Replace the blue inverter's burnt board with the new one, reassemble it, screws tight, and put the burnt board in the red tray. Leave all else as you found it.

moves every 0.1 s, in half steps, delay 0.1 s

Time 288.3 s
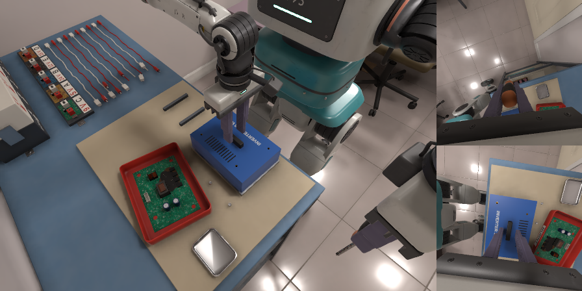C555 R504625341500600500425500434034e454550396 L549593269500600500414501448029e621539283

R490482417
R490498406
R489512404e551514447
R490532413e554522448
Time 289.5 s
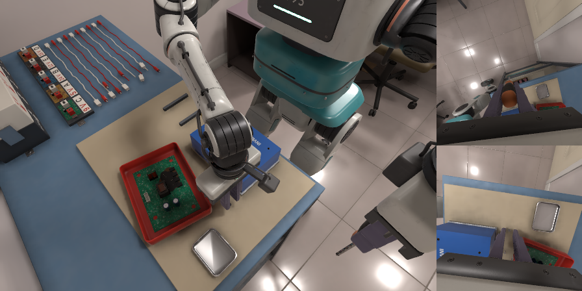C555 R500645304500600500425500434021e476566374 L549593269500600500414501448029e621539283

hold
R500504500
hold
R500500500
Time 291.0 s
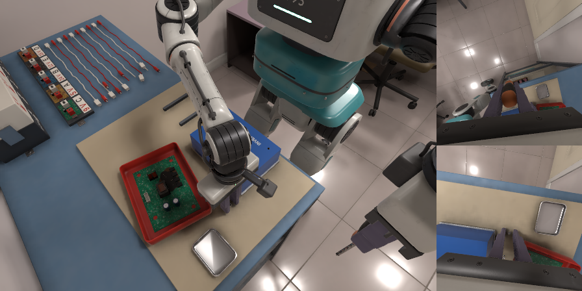C555 R500650304500600500425500433021e476569374 L549593269500600500414501448029e621539283

hold
hold
hold
R500490500
R503478501e499480498
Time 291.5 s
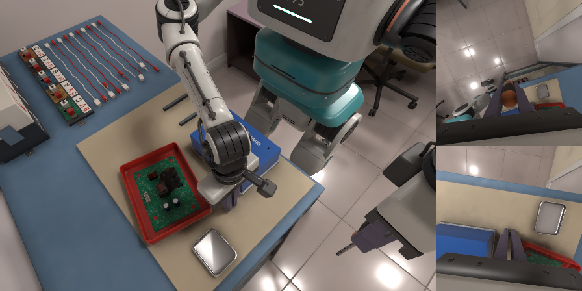C555 R500650304500600500425500433008e476569374 L549593269500600500414501448029e621539283

R504454505501498502500
R508430509501496502500
R517420523500492500500
R529424536502486499500
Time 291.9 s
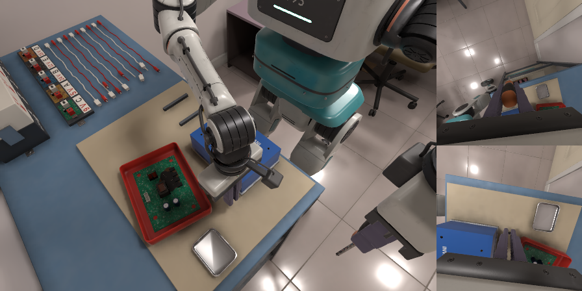C555 R501640305499600500426499432008e475563375 L549593269500600501414501448029e621539283

R542438552502480499500e480456520
R551454563502478499500e479460522
R556472569502474499500
R560486572502472499500
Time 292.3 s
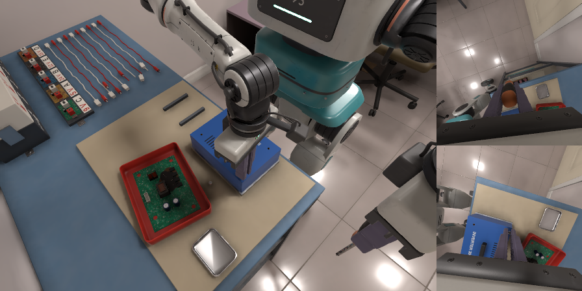C555 R510626316499600499436499423008e470553380 L549593269500600501414501448029e621538283

R559500570502474499500
R555510566502476499500e495496504
R541516550502480499500e500498500
R526516530502480499500
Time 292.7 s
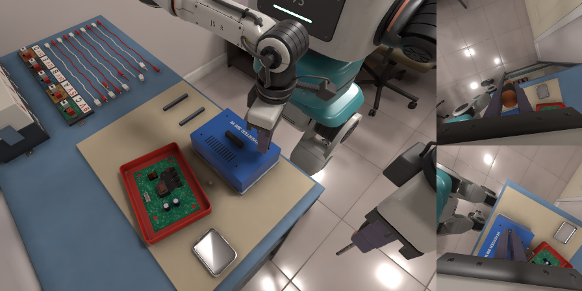C555 R523625331499600499453499412008e468551382 L549593269500600501414501448029e621538283

R513512514502448499500
R504506505502412499500
R500502500502396499500e497514499
R499500498500392500500
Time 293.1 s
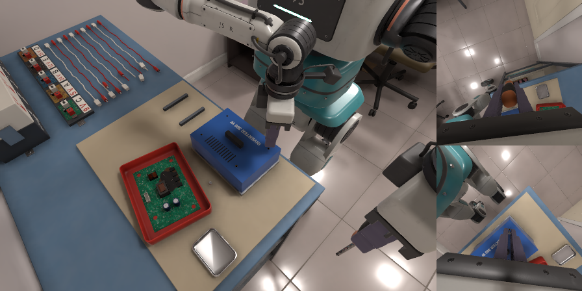C555 R526627335499600500492500400008e468553381 L549593269500600500414501448029e621538283

R500502500500392500500
R500502500500392500500e496508502
R500502500499392498500
R500502500500398500500
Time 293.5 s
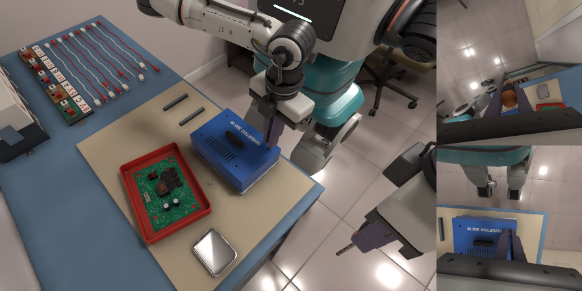C555 R526628335499600500569501427008e468556381 L549593269500600501414501448029e621538283

R500502500500436500500
hold
hold
R500498500500500500500
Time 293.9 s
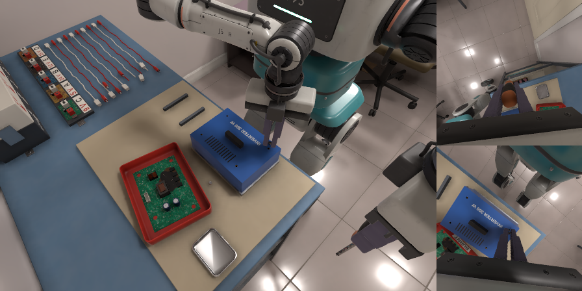C555 R526628335500600500595500468008e467558381 L549593269500600500414501448029e621538283

hold
R500500500
hold
hold
R500508500
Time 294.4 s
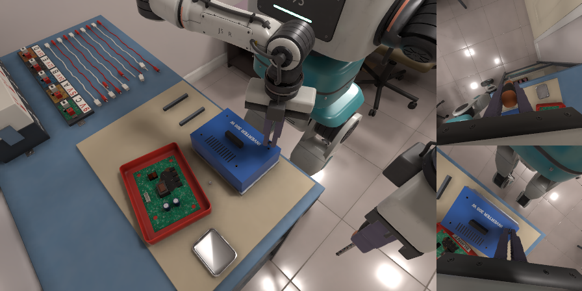C555 R526628335500600500595500468008e467558381 L549593269500600500414501448029e621538283

R500514500
R500516500
R500514500
R501512502
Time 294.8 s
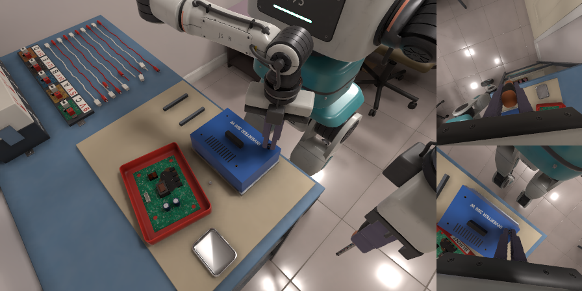C555 R526630335500600500595500468008e467559381 L549593269500600500414501448029e621538283

R500510500
R500508500
R500506500
R500506500
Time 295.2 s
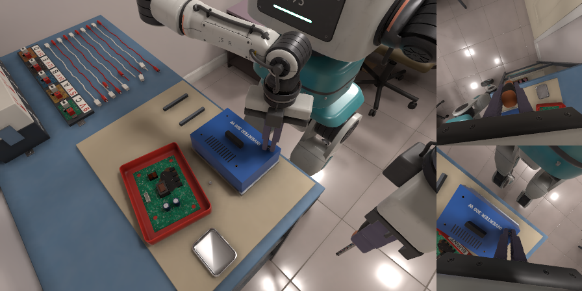C555 R526633335500600500595500468008e467560381 L549593269500600500414501448029e621538283

R500504500
hold
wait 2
R500504500500546500500e502494499
R500504500500592500500
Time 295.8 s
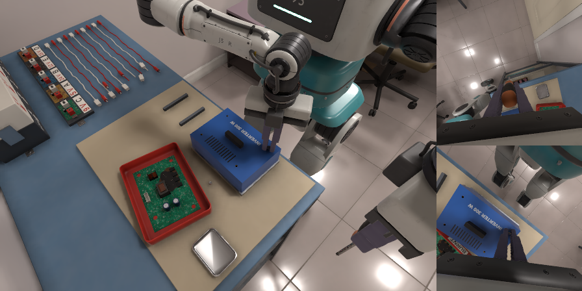C555 R526633335500600500593500463008e467561381 L549593269500600500414501448029e621538283

R500504500500608500500
R500504500500610500500e504490498
R500504500500610500500
R500504500500610500500
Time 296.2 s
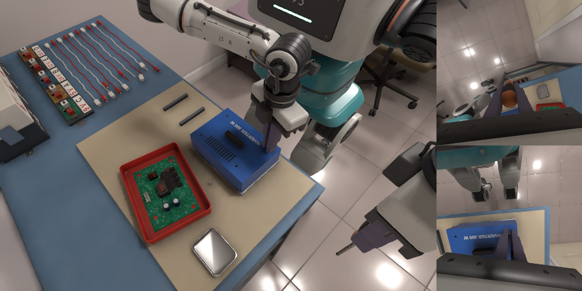C555 R526633335500600500537500407008e467559381 L549593269500600500414501448029e621539283

R498504501500610500500
R499504503500610500500e504492498
R499504503500610500500
R501504502500610500500e506490498
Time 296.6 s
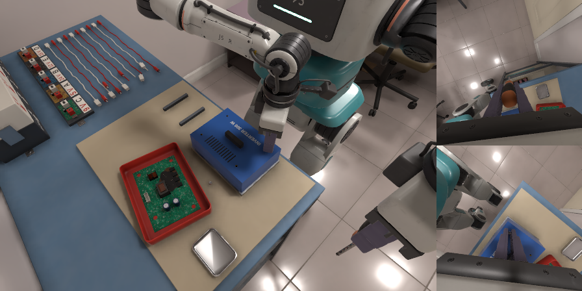C555 R526633335500600500456500410008e467557381 L549593269500600500414501448029e621538283

R501504502502610499500
R501504502502610499500
R501504502500610500500e503484501
R501504502500610500500
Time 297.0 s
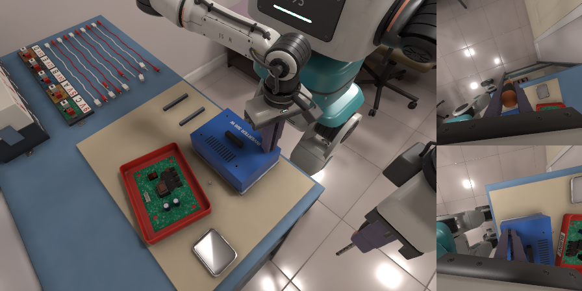C555 R526633335500600500404500472008e468555381 L549593269500600500414501448029e621539283

R501504502502610499500
R501504502502610499500
R501504502500610500500e504484500
R501506502500610500500
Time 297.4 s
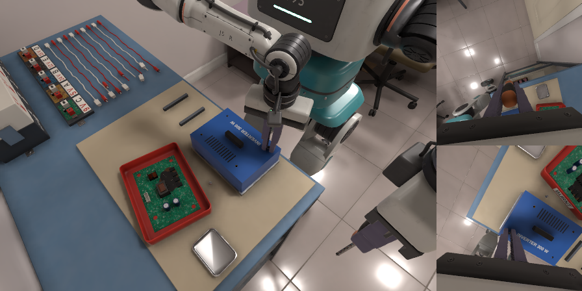C555 R526633335500600500415500553008e468552381 L549593269500600500414501448029e621539283

R501506502500610500500
R503504501500604500500e506484499
R503502501500564500500
R503498501500522500500
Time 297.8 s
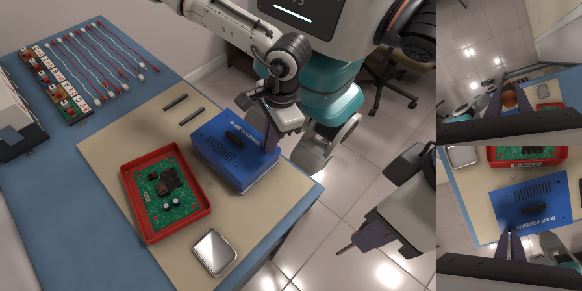C555 R526633335499600500476500597008e470548381 L549593269500600500414501448029e621538283

hold
hold
hold
R503498501499500498513
hold
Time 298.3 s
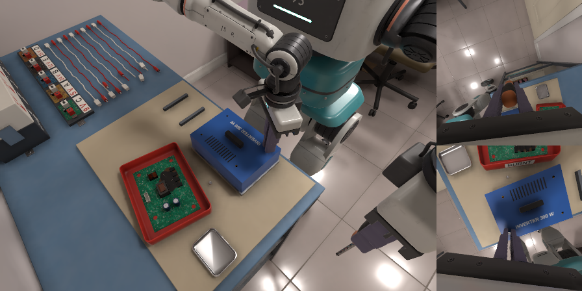C555 R526633335499600500480500598008e470548381 L549593269500600501414501448029e621538283

hold
R503498501502500499500
hold
hold
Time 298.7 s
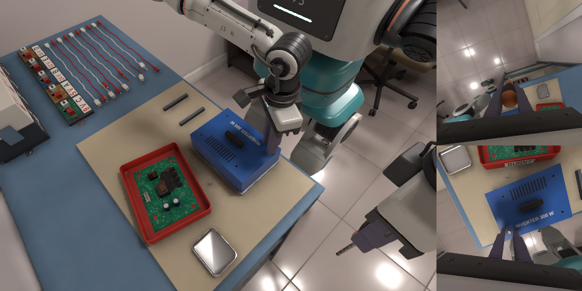C555 R527633335500600500480500598021e470548381 L549593269500600500414501448029e621538283

R498500501500476500500
R498500501500430500500
R500500500500400500500e496514500
R500500500500392500500
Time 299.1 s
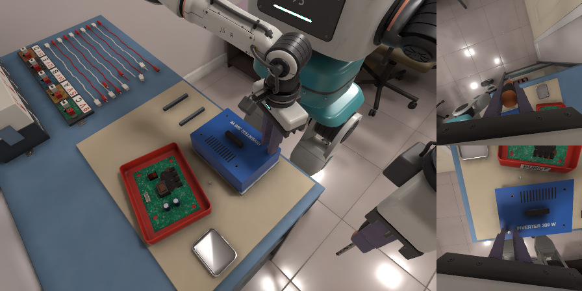C555 R527633336500600500447500585021e469549381 L549593269500600500414501448029e621538283

R500500500500392500500
R500500500500392500500e497512499
R500498500500392500500
R500500500500390500500
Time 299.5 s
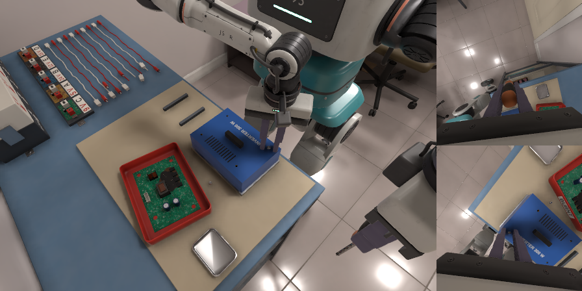C555 R527633335500600500402500518021e468552381 L549593269500600500414501448029e621538283

R498492501500416500500
R500478500500460500500
R486466493500486500500e497478508
R460458483500488500500
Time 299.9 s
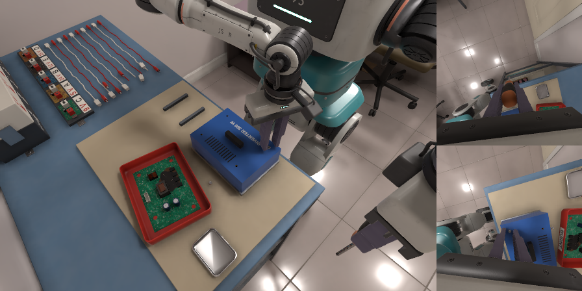C555 R526630335500600500405500469021e468554381 L549593269500600500414501448029e621538283

R436462473500482500500
R418474466500476500500
R409490461500472500500
R407504462501470502500
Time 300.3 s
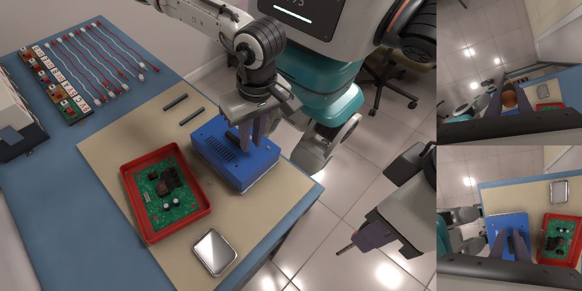C555 R511622329500600500411500454021e463551386 L549593269500600500414501448029e621539283

R412522464501472502500e485518511
R418542466498474501500e486526508
R435560471498480501500e492536501
R460572483498488501500e497538497
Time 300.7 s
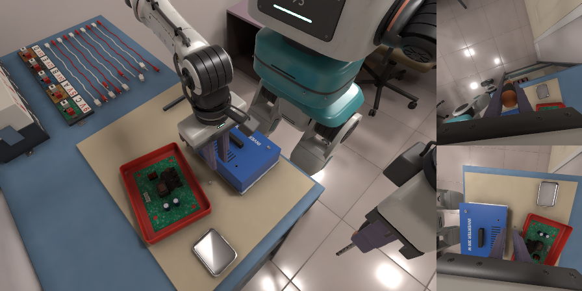C555 R492629321500600501422501437021e459556389 L549593269500600500414501448029e621538283

R481572491499492503500e500538496
R492564497e501530497
R500550500
R502528499
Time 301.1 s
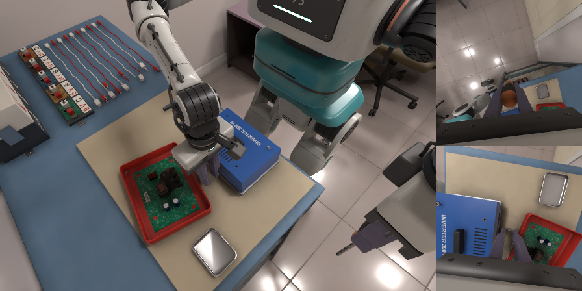C555 R488644320499600501425500433021e459564388 L549593269500600501414501448029e621538283

R502512499
R500504500
R500502500
hold
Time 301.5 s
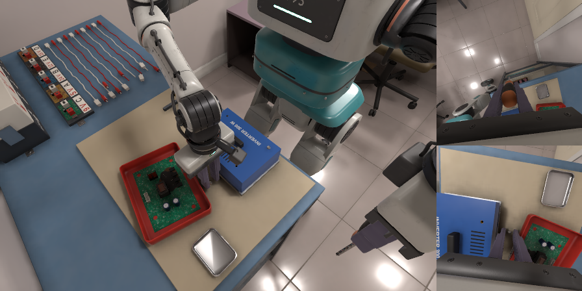C555 R488647320499600500425500433021e459567388 L549593269500600500414501448029e621539283

hold
R500508500499500498500
R498516501
R498514501
R500508500500502500500
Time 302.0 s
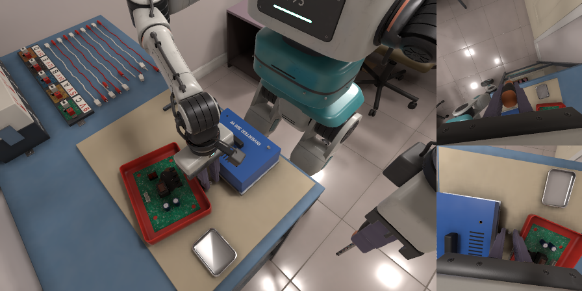C555 R488649320500600500425500433021e459568388 L549593269500600500414501448029e621539283

hold
hold
R500500500500500500479
hold
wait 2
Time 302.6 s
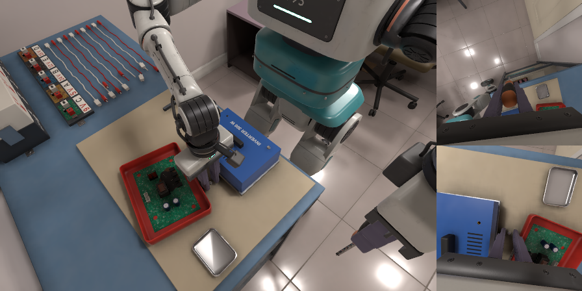C555 R488650320500600500425500434021e459568388 L549593269500600500414501448029e621539283

hold
hold
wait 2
R500490500
R500478500
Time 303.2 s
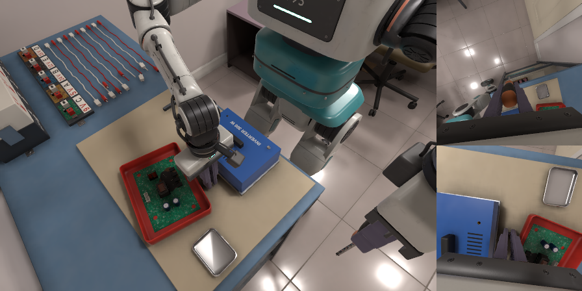C555 R488650320500600500425500434008e459568388 L549593269500600500414501448029e621539283

R504454500
R510432502
R522420506e504454498
R539422509e509450496
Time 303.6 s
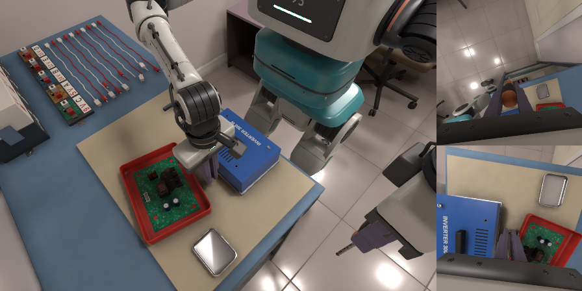C555 R488642320500600500425500434008e459564388 L549593269500600501414501448029e621539283

R558438512
R567460514
R555486511
R535504506502492499500
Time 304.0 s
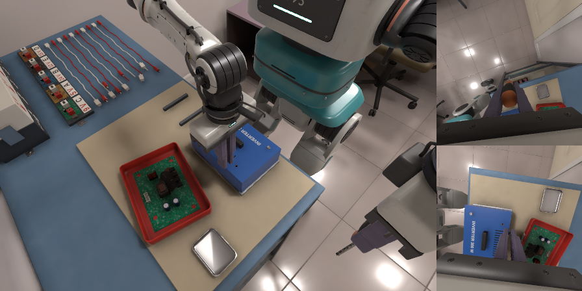C555 R500626322500600500425500434008e462555387 L549593269500600501414501448029e621539283

R517510504501454497500
R505506502499412498500
R500502500500394500500e498508501
R500500500500392500500
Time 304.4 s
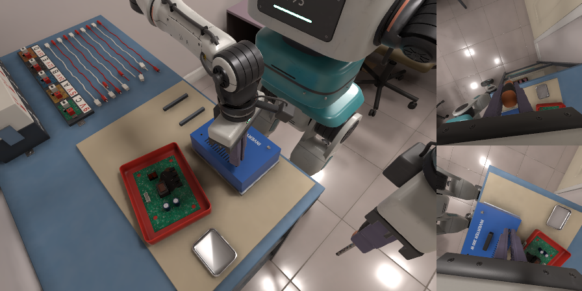C555 R505627323501600500452500412008e463557385 L549593269500600500414501448029e621538283

R500502500500392500500e500502500
R499502498498392501500
R500500500498392501500
R500502500500392500500
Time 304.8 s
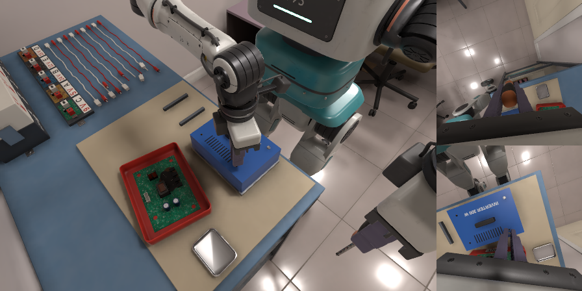C555 R505628323500600500523500403008e463558385 L549593269500600501414501448029e621539283

R500502500500392500500e498508501
R500502500500398500500
R500500500500438500500
R500500500500480500500
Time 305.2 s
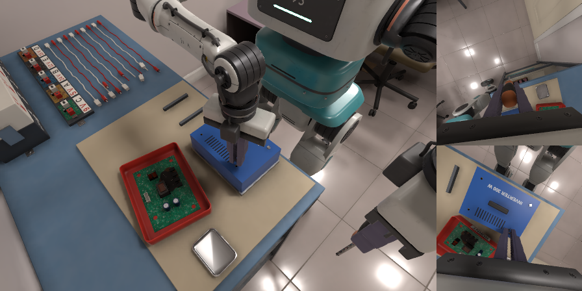C555 R505628323500600500591500459008e462560385 L549593269500600500414501448029e621538283

hold
hold
hold
R497508499
R497514499
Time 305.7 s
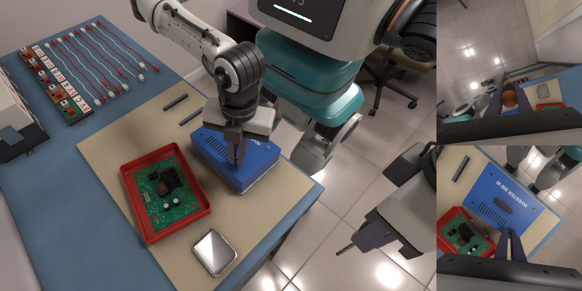C555 R505628323500600500594500467008e463561385 L549593269500600500414501448029e621538283

R498516501
R500514500
R500510500500498500500
R500508500
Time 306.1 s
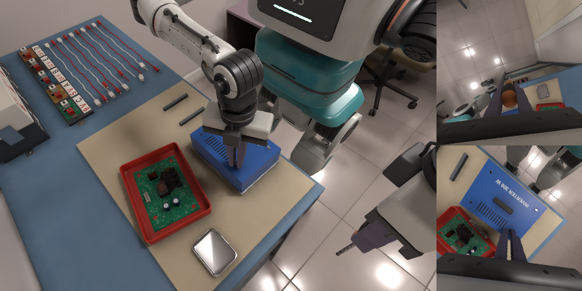C555 R505631323500600500594500467008e462562385 L549593269500600500414501448029e621538283

R500508500
R500506500
R500506500
R500506500
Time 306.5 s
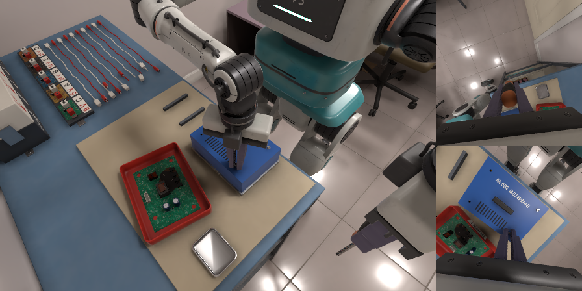C555 R505633323500600500595500468008e462563385 L549593269500600500414501448029e621538283

hold
hold
hold
R500502500500548500500
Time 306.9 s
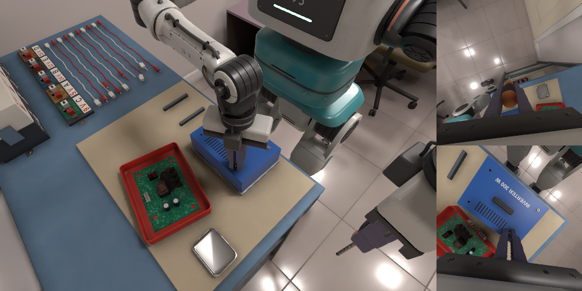C555 R505633323500600500595500468008e462564385 L549593269500600500414501448029e621538283

R498502501500594500500
R498502501500608500500e497498503
R498502501500608500500
R498502501500608500500
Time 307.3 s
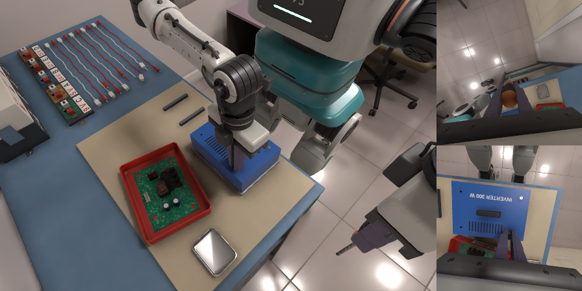C555 R505633323500600500555500416008e462564385 L549593269500600501414501448029e621538283

R498502501500610500500e500494500
R498502501502610499500
R498502501502608499500
R499502503501608502500e503496497
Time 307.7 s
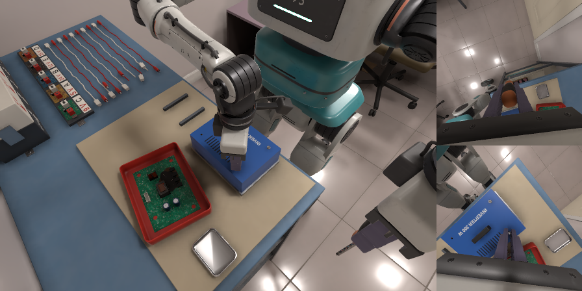C555 R505633323501600500474500403008e462563385 L549593269500600500414501448029e621538283

R499502503501610502500
R499502503502610499500e500496500
R499502503502608499500
R499502503502608499500
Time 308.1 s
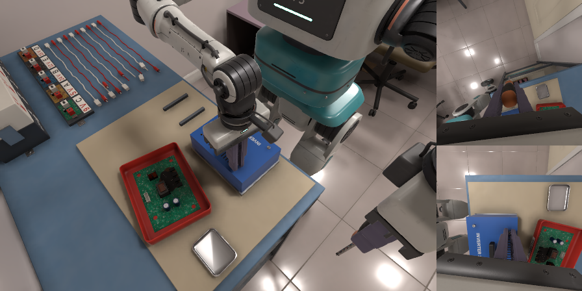C555 R505633323501600500411500454008e462562385 L549593269500600501414501448029e621538283

R501502502502608499500e502492499
R501502502502610499500
R501502502503610501500
R501502502501608502500
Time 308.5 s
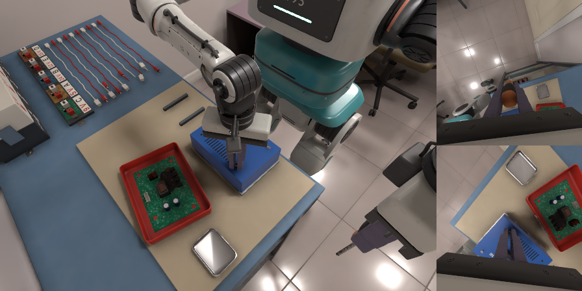C555 R505633323501600500407501536008e462561385 L549593269500600500414501448029e621539283

R501502502500608500500e500494500
R501502502502608499500
R501502502502602499500
R501500502500562500500
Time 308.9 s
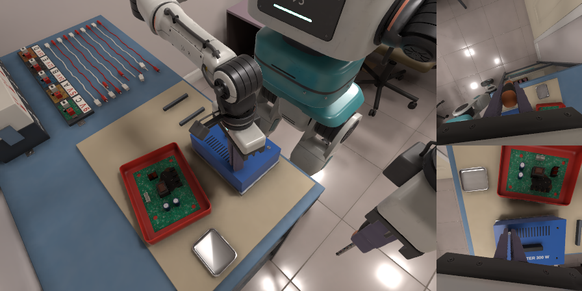C555 R505633323500600500463500593008e462560385 L549593269500600500414501448029e621538283

R501498502500520500500
R501496502
hold
hold
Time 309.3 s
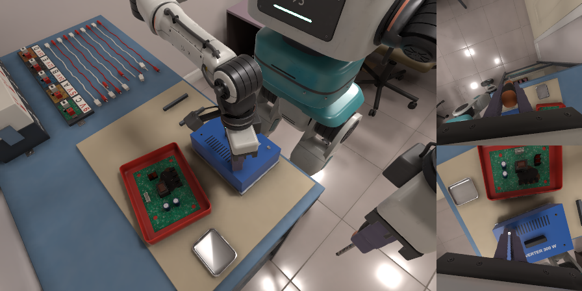C555 R505633323500600500481500598008e462560385 L549593269500600501414501448029e621538283

R501496502500500500513
hold
hold
hold
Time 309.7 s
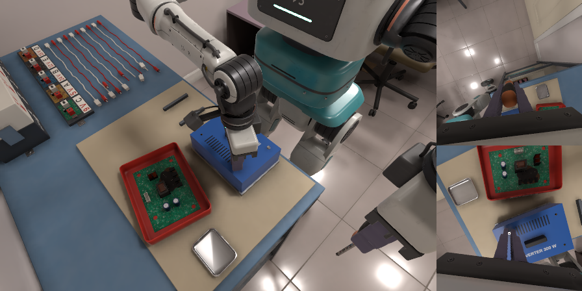C555 R505633323500600500481500598008e462560385 L549593269500600501414501448029e621538283

hold
hold
R500500500500474500500e502492499
R500500500500430500500
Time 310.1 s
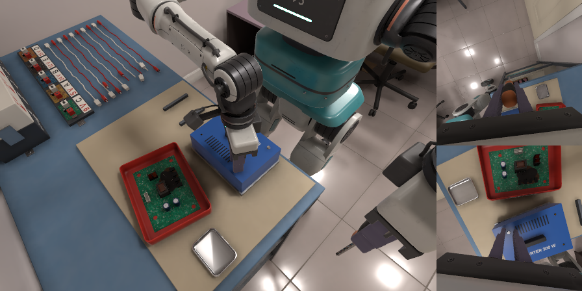C555 R505633323500600500481500598021e462560385 L549593269500600500414501448029e621538283

R502500499500400500500
R500500500500392500500
R500500500500390500500e500502500
R500500500500390500500
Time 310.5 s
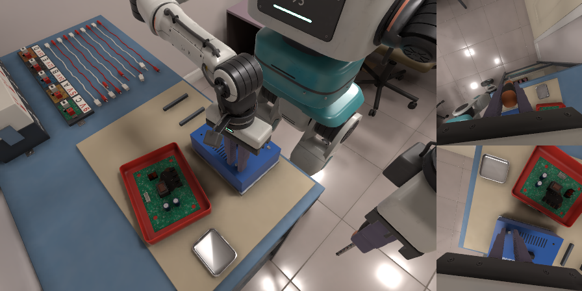C555 R505633323500600500418500557021e462561385 L549593269500600500414501448029e621538283

R500500500500392500500
R500500500500392500500
R500492500500416500500e500498500
R500478500500460500500e502484499
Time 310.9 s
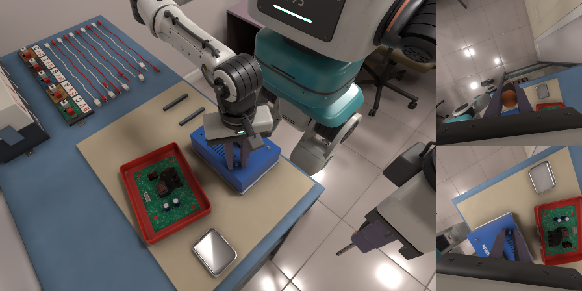C555 R505633323501600500402501480021e462562385 L549593269500600500414501448029e621539283

R490468513500486500500
R476466535500490500500
R461472556500484500500
R453484573500478500500
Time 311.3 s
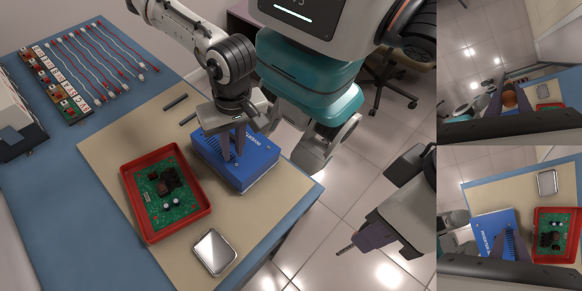C555 R502626328500600500406500465021e459559388 L549593269500600501414501448029e621538283

R449494579500476500500
R449502579502476499500e450498581
R449508579502476499500
R447510580503476501500
